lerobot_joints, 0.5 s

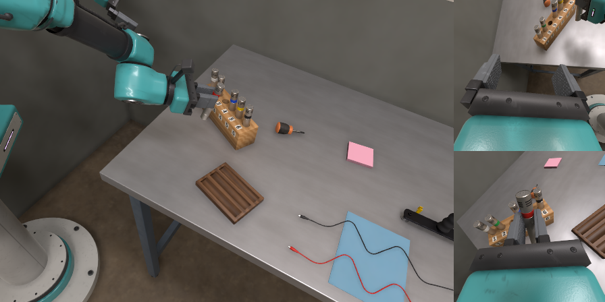R joints -30 48 98 41 -44 143, 728 48 163, 95 11 -28, 9 -99 -11, 19. L joints 3 6 118 105 0 14, 559 262 282, 84 -15 -53, -45 -73 -52, 94. Camera 635 -546 661, 17 63 -76, 99 -13 11
{"right_j1.pos": -29.7, "right_j2.pos": 48.2, "right_j3.pos": 97.7, "right_j4.pos": 41.5, "right_j5.pos": -44.3, "right_j6.pos": 142.9, "right_grip.pos": 20, "left_j1.pos": 2.7, "left_j2.pos": 5.5, "left_j3.pos": 117.6, "left_j4.pos": 104.7, "left_j5.pos": -0.1, "left_j6.pos": 14.2, "left_grip.pos": 100}

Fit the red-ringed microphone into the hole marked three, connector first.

{"right_j1.pos": -30.1, "right_j2.pos": 52.4, "right_j3.pos": 102.5, "right_j4.pos": 9.7, "right_j5.pos": -56.1, "right_j6.pos": 157.7, "right_grip.pos": 0, "left_j1.pos": 2.7, "left_j2.pos": 5.5, "left_j3.pos": 117.6, "left_j4.pos": 104.7, "left_j5.pos": -0.1, "left_j6.pos": 14.2, "left_grip.pos": 100}
